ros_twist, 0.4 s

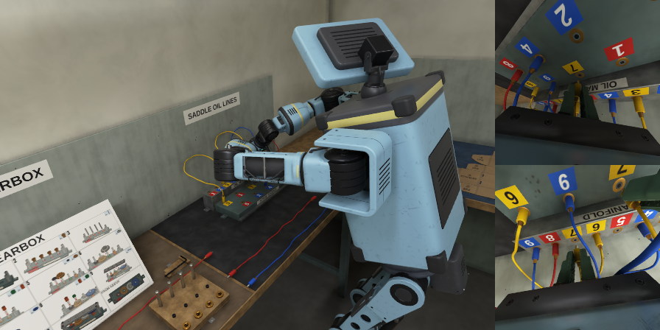R 661 -123 116, 58 0 -81, 1 100 0, 12. L 600 -28 81, 40 -41 -82, 71 70 0, 11. Base. Camera -239 915 760, 59 -67 -44, -77 -63 -8

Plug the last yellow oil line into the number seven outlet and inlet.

right_twist: {linear: {x: 0.004, y: -0.002, z: -0.018}, angular: {x: 0.00, y: -0.01, z: 0.00}}
right_gripper: {position: 0.000}
left_twist: {linear: {x: 0.002, y: 0.000, z: -0.016}, angular: {x: -0.02, y: 0.00, z: 0.00}}
left_gripper: {position: 0.000}
cmd_vel: {linear: {x: 0.000, y: 0.000}, angular: {z: 0.000}}
